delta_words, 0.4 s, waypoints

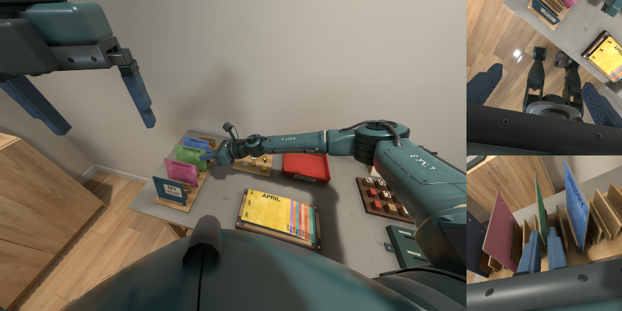R -113 437 411, -90 41 16, 27 21 94, 10. L -184 128 189, 0 100 0, 99 0 14, 110. Base. Head -8 47. Camera 528, 0 73 69, 100 0 0

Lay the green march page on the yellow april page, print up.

R right 1 up 2 close 10 B500500500
